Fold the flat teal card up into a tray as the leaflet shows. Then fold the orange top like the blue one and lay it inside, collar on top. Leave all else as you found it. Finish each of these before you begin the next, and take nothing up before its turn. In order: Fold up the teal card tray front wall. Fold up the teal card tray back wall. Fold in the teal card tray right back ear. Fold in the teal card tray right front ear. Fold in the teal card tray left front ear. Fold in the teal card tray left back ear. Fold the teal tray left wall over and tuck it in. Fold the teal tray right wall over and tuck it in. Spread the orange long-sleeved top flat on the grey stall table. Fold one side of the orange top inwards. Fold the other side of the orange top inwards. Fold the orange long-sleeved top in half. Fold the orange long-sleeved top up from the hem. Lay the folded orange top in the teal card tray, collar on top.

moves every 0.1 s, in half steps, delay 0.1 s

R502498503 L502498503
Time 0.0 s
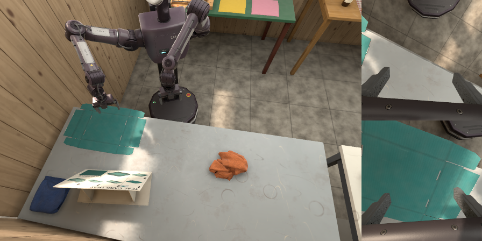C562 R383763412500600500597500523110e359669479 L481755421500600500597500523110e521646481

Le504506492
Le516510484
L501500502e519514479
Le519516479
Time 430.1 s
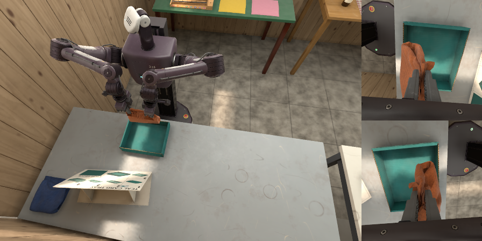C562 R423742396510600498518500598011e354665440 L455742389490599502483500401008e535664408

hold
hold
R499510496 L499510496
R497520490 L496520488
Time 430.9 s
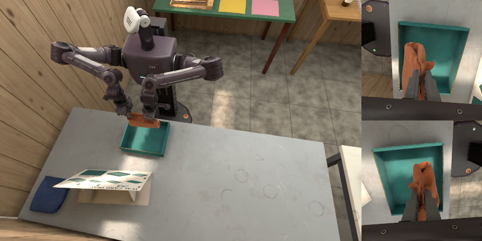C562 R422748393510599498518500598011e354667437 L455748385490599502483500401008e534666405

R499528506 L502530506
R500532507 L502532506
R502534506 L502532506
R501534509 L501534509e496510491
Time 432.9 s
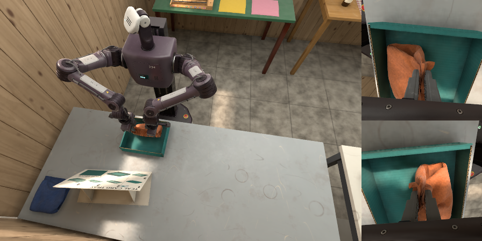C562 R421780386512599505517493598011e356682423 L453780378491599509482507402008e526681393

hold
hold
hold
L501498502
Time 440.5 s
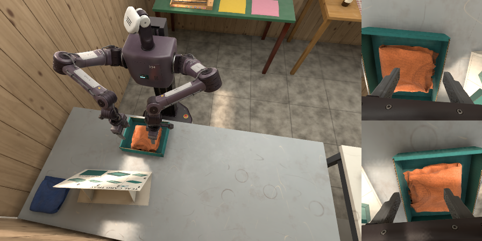C562 R413765375512599495518503598076e354676429 L458765367487599499483497401075e532676397

R471464535503500498500 L539462521503502500500
R468468535503500498509 L541466520503502500510
R467470533 L542470522503500500500
R472472532502498499500e481492536 L539474521
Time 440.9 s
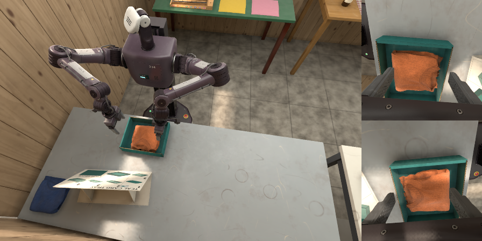C562 R406757382514599497518501598095e347674438 L467757371486599501482499402095e541674404

R483484522 L525484514502500499500
R494496509
hold
hold
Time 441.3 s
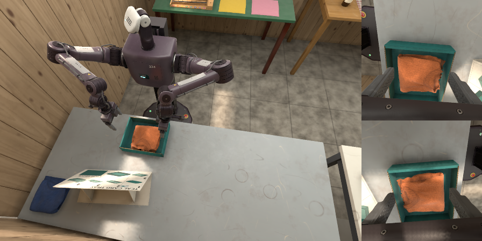C562 R403754386514599497517500599095e343673444 L472754373486599502483500402095e547674407

hold
hold
R501496504 L501498504
L501498504
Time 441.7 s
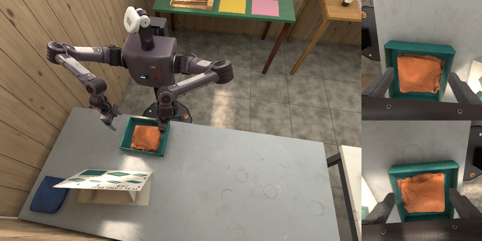C562 R403754386514599497517500599095e344673443 L471754373487599502483500402095e546674407

hold
hold
hold
hold
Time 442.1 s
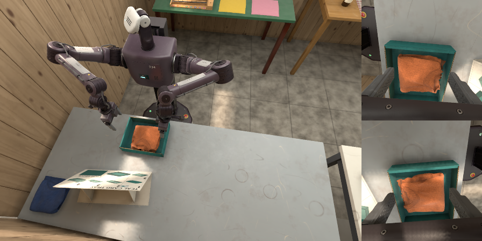C562 R402754386514599497517500599095e343673444 L471754373487599502483500402095e546674407

hold
hold
hold
hold
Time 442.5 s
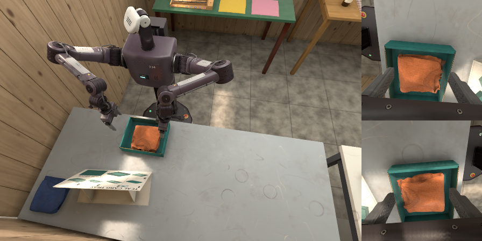C562 R402754386514599497517500599095e343673444 L471754373487599502483500402095e546674407

done
